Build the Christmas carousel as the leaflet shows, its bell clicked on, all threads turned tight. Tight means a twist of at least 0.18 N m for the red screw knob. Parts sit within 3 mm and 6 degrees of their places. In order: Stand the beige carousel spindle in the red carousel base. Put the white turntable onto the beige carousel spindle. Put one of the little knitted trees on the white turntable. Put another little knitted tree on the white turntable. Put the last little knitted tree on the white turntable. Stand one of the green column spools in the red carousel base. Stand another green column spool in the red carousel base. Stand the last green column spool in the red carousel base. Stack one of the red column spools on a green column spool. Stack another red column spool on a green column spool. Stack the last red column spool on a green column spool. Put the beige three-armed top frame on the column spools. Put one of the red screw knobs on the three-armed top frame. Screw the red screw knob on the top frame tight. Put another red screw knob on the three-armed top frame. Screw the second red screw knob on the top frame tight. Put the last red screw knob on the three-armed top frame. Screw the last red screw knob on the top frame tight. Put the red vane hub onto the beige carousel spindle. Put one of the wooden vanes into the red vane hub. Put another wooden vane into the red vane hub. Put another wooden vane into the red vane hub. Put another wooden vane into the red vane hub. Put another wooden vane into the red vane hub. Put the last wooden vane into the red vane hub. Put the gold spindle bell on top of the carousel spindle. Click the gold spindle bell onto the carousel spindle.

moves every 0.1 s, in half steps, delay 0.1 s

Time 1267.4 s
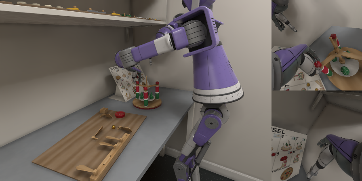C519 R526550597495591542489458590096t515488623i521606624m504606625r487607622e586476584 L497584543501600503419503442021t515470624i524435625m506434626r490457556e491525461

L502500502500582502500t499491498i499505499m500506498
L502498500500544500500
L502498500t499491498i499504499m500505498
L502500500t499492498i499503499m500504498
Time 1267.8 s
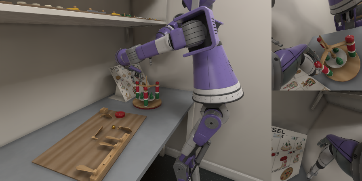C519 R526550597495591542489458590096t515488623i521606624m504606625r487607622e586476584 L497583543502600503403503476022t515472624i524436625m507435626r490457556e498523474

Lt499493498i499502499m500503498
L502500500500496500500t500496499i500501500m500502499
L500500500500488500500t500499500i500501500m500501500
L500500500498470500500t501500500i500499500m500499500
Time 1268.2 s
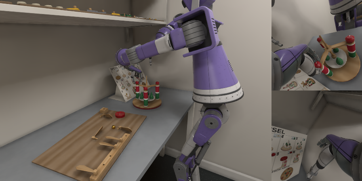C519 R526550597495591542489458590096t515488623i521606624m504606625r487607622e586476584 L497583543502600503404503472023t515472624i524435625m507434625r490457556e497523472

L500500500498438500500t500501500i500498500m500499500e463508426
L500502500500412498500t500502500i500498500m500498500
L500500498500404496500t500502500i500497500m500497500
L500498498500408496500t500503500m500497500e473486424
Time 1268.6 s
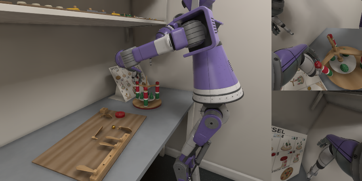C519 R526550597495591542489458590096t515488623i521606624m504606625r487607622e586476584 L497584543501600501435502424027t514475625i524433625m507432625r490457556e489525455

L502498500500418498500t500502500r500501504
L502500500500426498500r500503506e488486463
L502502500500426498500t501500500r500503507
L500500500500426498500r500501506
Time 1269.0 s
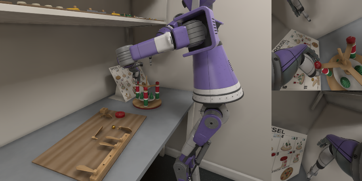C519 R526550597495591542489458590096t515488623i521606624m504606625r487607622e586476584 L498584543501600501488501401031t515476625i524431625m507430625r490460561e486522446

L500498500500422498500
L500500502500414498500
L500500502500406498500r500500501
L500500502498404498500r500500501
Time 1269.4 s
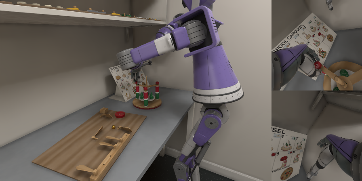C519 R526550597495591542489458590096t515488623i521606624m504606625r487607622e586476584 L498583543502600502550501413031t515476625i524431625m507430625r490460565e489528448

L500500502498400498500
L498502500498400500500e539530572
L500502500496406500500
L502500500496440500500
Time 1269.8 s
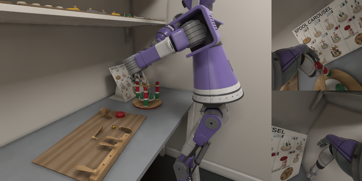C519 R526550597495591542489458590096t515488623i521606624m504606625r487607622e586476584 L497583544502600503595499469031t515476625i524431625m507430625r490460566e497535462

L502502498498476500500
L500502498
hold
L500500500498500500500t500497500i500502500m500503500
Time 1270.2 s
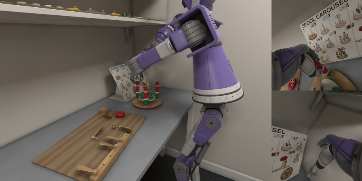C519 R526550597495591542489458590096t515488623i521606624m504606625r487607622e586476584 L498583543501600503598499479031t515476625i524431625m507430625r490460566e499536464

L500500500498502500500t500494500i500505500m500505500
L500500500500508500500t500497500i499501500m500501500
L500500500500512500500t501488497i499506499m499506498r500500499
L500500500500520500500t501480493i498509497m499509496r500500497
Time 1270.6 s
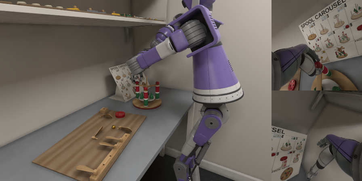C519 R526550597495591542489458590096t515488623i521606624m504606625r487607622e586476584 L498583544501600502597499474024t516472624i524434625m506434625r490460566e498536463

L500500500500548500500t501480493i499510497e473484462
L498500500502580502500t501481494i499510497m500509497r500500497
L498500500502596502500t501480494r500500497
L500500500502598502500e466464438
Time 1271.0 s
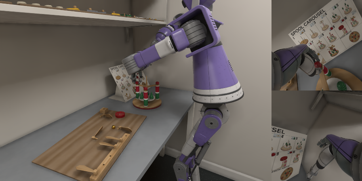C519 R526550597495591542489458590096t515488623i521606624m504606625r487607622e586476584 L498584543501600502570500429020t516471624i524436625m506435625r490460562e492532452

L500500500502598502500t501481494r500500497
L500502500502598500500t500483495i499508498m500507497
L500502500502588500500t500485495i499507498r500499497e481448491
L500500500502576500500t500486496m500506498
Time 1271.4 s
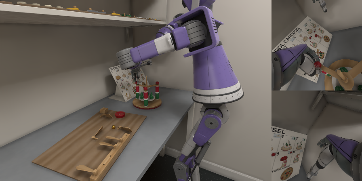C519 R526550597495591542489458590096t515488623i521606624m504606625r487607622e586476584 L498584543501600502506501400020t516470624i524436625m506435625r490459559e486522446

L500500500502570500500t500487496r500499498
L498500502502572502500r500499498
L500500502502572502500
L500500502502578502500r500499499
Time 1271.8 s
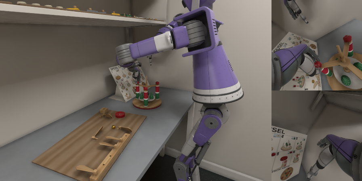C519 R526550597495591542489458590096t515488623i521606624m504606625r487607622e586476584 L497584543501600502454502411021t516471624i524436625m506435625r490458556e487521450

L500500502502588502500
L500500502500598502500
L500502502500598502500
L502500502500582502500
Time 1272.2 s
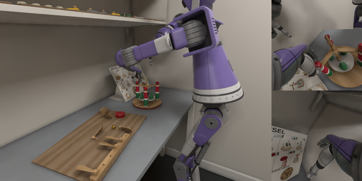C519 R526550597495591542489458590096t515488623i521606624m504606625r487607622e586476584 L497584543502600503408502461021t516471624i524435625m506435625r490457556e495523468

L504500500500542500500
L502500500
hold
hold
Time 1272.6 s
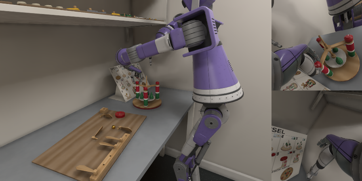C519 R526550597495591542489458590096t515488623i521606624m504606625r487607622e586476584 L497584544502600503402503479021t516471624i524436625m506435625r490457556e498522475

L502500500498490502500t500492498i499504499m500504499
L502500500498476500500t500499500i500501500m500501500e478500469
L500500498500448498500t500501500i500499500m500499500
L498500498500418498500t501501500i500498500m500498500
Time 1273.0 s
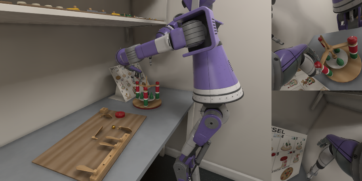C519 R526550597495591542489458590096t515488623i521606624m504606625r487607622e586476584 L498584544501600502409502459023t515473624i524435625m506434626r490457556e494523468

L498500498500406498500t501501500i500497500m500498500e460500404
L500500500500406498500t501502500m500498500
L500500500500416496500t500501500
L500500500500424496500
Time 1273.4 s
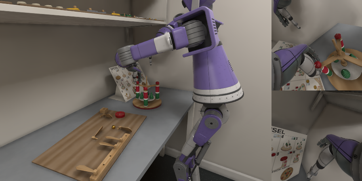C519 R526550597495591542489458590096t515488623i521606624m504606625r487607622e586476584 L497584544501600501456502410027t516474624i524432625m506432626r490457556e487521450

L500500500500430498500t499501500i500499500m500499500r500502505
L502500500500430498500r500501505e495494480
L502500500500432498500r500501505
L500500500500426498500t500501500r500501505
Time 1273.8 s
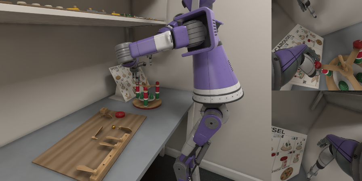C519 R526550597495591542489458590096t515488623i521606624m504606625r487607622e586476584 L498584543502600502507501400029t515475624i524431625m506431626r490459560e486520446

L500498500500414498500r500501505
L498498502500406498500i499499500
L498500502498402500500r500500502
L500500502498404500500e532530564
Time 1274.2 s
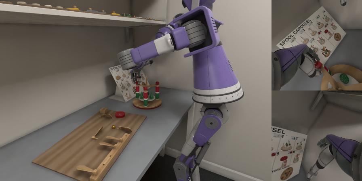C519 R526550597495591542489458590096t515488623i521606624m504606625r487607622e586476584 L498584543502600503568500427030t515475624i523431625m506431626r490460565e490528452

L500500502498402498500
L500500500498420498500
L502502498496460500500
hold
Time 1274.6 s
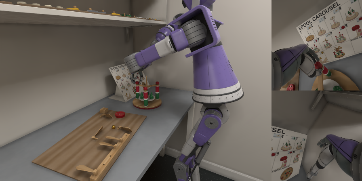C519 R526550597495591542489458590096t515488623i521606624m504606625r487607622e586476584 L498583544502600503596499473030t515475624i523431625m506431626r490460566e496533463

hold
L500502500
Lt500496500i500504500m500505499
L500500500500504500500
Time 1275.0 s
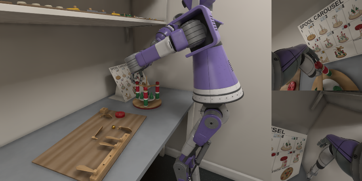C519 R526550597495591542489458590096t515488623i521606624m504606625r487607622e586476584 L498584544501600502596499473029t515475624i523431625m506432625r490460566e497533464

L500500500500510500500i500504500m500504500
L500500500500516500500t500496499m500501499e489490489
L500500500500532500500t501483495i499507498m500507497r500500498
L500502500502562502500t502472490i499512496m500512495r500500497
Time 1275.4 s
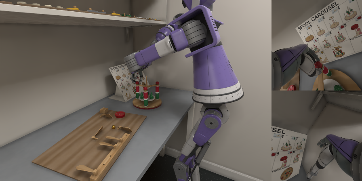C519 R526550597495591542489458590096t515488623i521606624m504606625r487607622e586476584 L498584544502600502591499459022t516472624i523434625m506435624r490460565e494531461

L498500500502586502500t502473490i499513495e466474436
L500500500502594502500m500512495r500500497
L500500500502594500500t502475491i498512496r500500497
L502500500502596500500t501477492i498511497m499511496e476456465
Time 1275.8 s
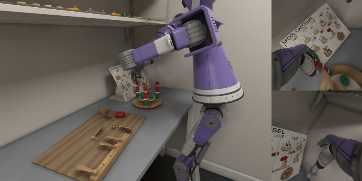C519 R526550597495591542489458590096t515488623i521606624m504606625r487607622e586476584 L498584543501600502546501411020t516470624i524435625m506436624r490460561e488525448

L502500500502592502500t501480493i498510497m499510496r500500497e479444487
L502500500502580502500t501482494m500509497
L500500500502570500500t501484495i498509498m501508497r500499497
L500500500502568500500t501485496i499508498
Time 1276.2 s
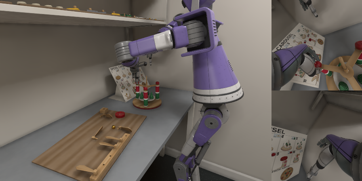C519 R526550597495591542489458590096t515488623i521606624m504606625r487607622e586476584 L497584544501600502486502401020t515470624i524435625m506435625r490459558e485516448

L500500500502570502500t501486496m500508497
L502500500502570502500t500487497i499507498m500507498r500499499
L502500500500578502500t500488497
L502500500500588502500r500499499
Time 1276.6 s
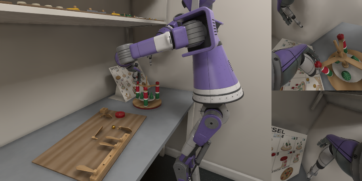C519 R526550597495591542489458590096t515488623i521606624m504606625r487607622e586476584 L497584544501600502436502423021t515471624i524435625m506435625r490458556e488521455

L500502500502594502500i499506498r500499499
L502502500502592502500t501489497m500506498
L502500498500560502500i499505499
L502500498500522502500
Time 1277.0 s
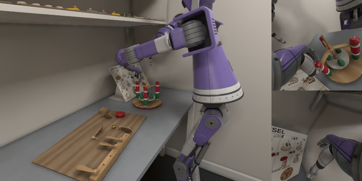C519 R526550597495591542489458590096t515488623i521606624m504606625r487607622e586476584 L498584544502600503404503473021t515471624i524435625m506436625r490457556e497522473

hold
hold
L500500500500500500500
hold
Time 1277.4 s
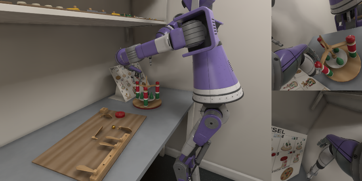C519 R526550597495591542489458590096t515488623i521606624m504606625r487607622e586476584 L498584544503600503403503475021t515471624i524435625m506436625r490457556e497522474

hold
hold
L500500500500500500500
hold
hold
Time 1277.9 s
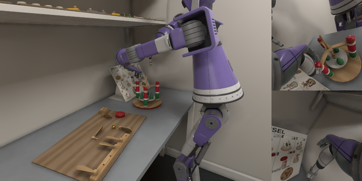C519 R526550597495591542489458590096t515488623i521606624m504606625r487607622e586476584 L498584544504600503403504475021t515471624i524435625m506436625r490457556e497522474

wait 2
L502500498498490504500t501494499i499502500m500503499
L500500498496476504500t500499500i500500501m500501500
L500502498498446500500t500501500i500499500m500499500
L500502498498416500500t501501500i500498500m500498500
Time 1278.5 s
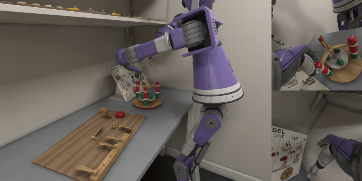C519 R526550597495591542489458590096t515488623i521606624m504606625r487607622e586476584 L498584544502600502407502462023t514473624i524435626m506435626r490457556e494523467

L498500498500406498500t501502500i500497500m500497500e460496406
L498500500502408498500i500497500
L500500500500416498500m500498500
L502498500500424498500
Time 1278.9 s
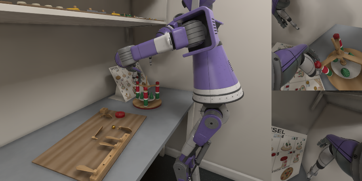C519 R526550597495591542489458590096t515488623i521606624m504606625r487607622e586476584 L497584544501600501451502413028t515475624i524432626m506432626r490457556e487521450

L502498500502430498500t500501500r500502504e490486473
L502500500502432498500r500501505
L502500500500430498500r500500507
L500498500500424498500r500501506
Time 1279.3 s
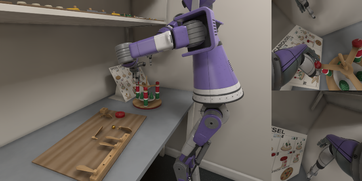C519 R526550597495591542489458590096t515488623i521606624m504606625r487607622e586476584 L498584543502600502503502400030t515475624i524431626m506431626r490458560e486520446

L500498502500412498500
L500500502500404498500r500501503
L498500502498404498500e528536554
L500500502498402498500
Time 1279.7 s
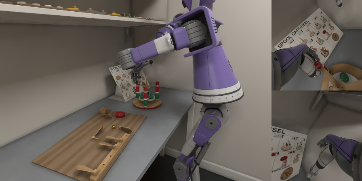C519 R526550597495591542489458590096t515488623i521606624m504606625r487607622e586476584 L498584544503600503565500424030t515476624i524431626m506431626r490460565e490529453

L500500502498402500500e539526576
L500502500496420500500
L502500500496458500500
L502500500498490500500
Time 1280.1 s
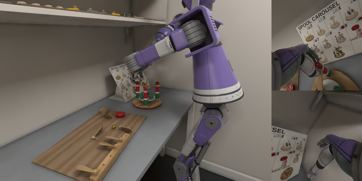C519 R526550597495591542489458590096t515488623i521606624m504606625r487607622e586476584 L498584544502600503597499476030t515476624i524431626m506431626r490459566e497533465

hold
hold
L500500500500504500500t500495500i500505500m500505500
L500500500500508500500t500492498i499504499m500505498
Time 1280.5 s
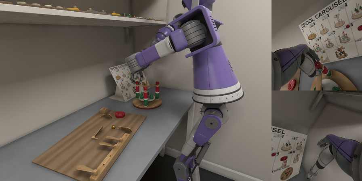C519 R526550597495591542489458590096t515488623i521606624m504606625r487607622e586476584 L498584544502600503597499477030t515476624i524431626m506431626r490459566e497533465

L500500498500514500500t500498500i500502500m500502500
L500500500500522500500t500495499i500503499m500503499
L498500500500552502500t501487497i499508498m500507498r500500498
L500502500500582502500t502477492i498512496m500511495r500500497e464474438
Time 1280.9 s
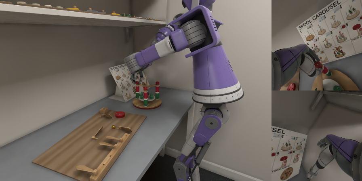C519 R526550597495591542489458590096t515488623i521606624m504606625r487607622e586476584 L498584544502600502593499462023t516472624i524435625m506435625r490459566e494532460

L500500498502596502500t501476492m500511496
L500500498502598502500t501478493i499510497m500510496r500500497
L500500498502598502500t500480494m500509497r500500497e473458456
L500502498502596500500t499483495i499508498m500508497
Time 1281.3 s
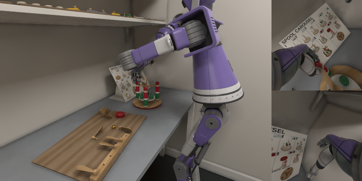C519 R526550597495591542489458590096t515488623i521606624m504606625r487607622e586476584 L498584544501600502545501411020t516470624i524436625m506436625r490459562e487524448

L500500498502584500500t499486496m500507497r500500497e484448495
L498500500502572500500t499488497i499506499m500507498
L498500500502566500500t500490498m500506498r500499497
L498500500502566502500t500491498i499505499
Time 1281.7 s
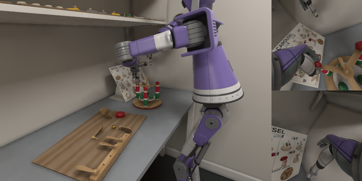C519 R526550597495591542489458590096t515488623i521606624m504606625r487607622e586476584 L498584544501600502486502401021t516471624i524436625m506435625r490459559e485516448

L498500502502568502500t500492498i499504499m500505498r500499498e516536523
L498500502502576500500t499494498i499503499m500504498r500499499e524550537
L498502500500586500500t498495499m500503499
L500502500500596502500t498496499r500500501
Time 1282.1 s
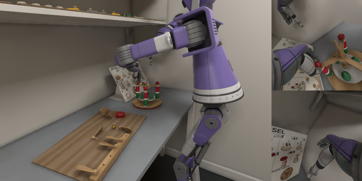C519 R526550597495591542489458590096t515488623i521606624m504606625r487607622e586476584 L497584544501600502437503423021t517471624i524435626m507435625r490458556e490524457

L500502502502596502500t498494498i499505498m500505498
L500500500502590502500t498491498i499506499m500506498
L502500500500554500500i499506499r500499499
L502500500498520500500t499487496i499507498m499507497
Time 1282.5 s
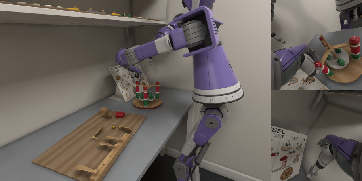C519 R526550597495591542489458590096t515488623i521606624m504606625r487607622e586476584 L498584544502600503403503478021t516472624i524436625m507435625r490458557e498523475

hold
L500500500t500489497i499505499m500505498
L500498500500498500500t500493498i499503499m500504499
L500500500500488500500t500498500i500501500m500501500
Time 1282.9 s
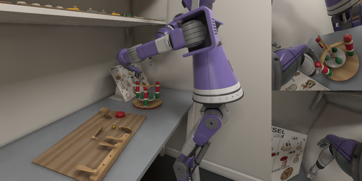C519 R526550597495591542489458590096t515488623i521606624m504606625r487607622e586476584 L498584544502600502402502481021t515471624i524436625m506435625r490457556e499522476

L500500500500474500500t500501500i500499500m500499500
L500500500498446500500t500501500i500499500e464506434
L500500500498418498500t500502500i500498500m500498500
L500500498500406496500t501502500i500498500m500498500
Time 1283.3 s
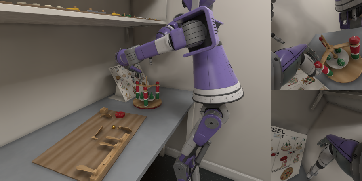C519 R526550597495591542489458590096t515488623i521606624m504606625r487607622e586476584 L498584544501600502412501452025t515473624i524434625m506434625r490457556e492524463

L500500498500406496500i500498500m500498500e469494416
L500500500500414498500
L502498502502420498500i500499500r500501501
L504500500502426496500m500499500r500501503e494508464
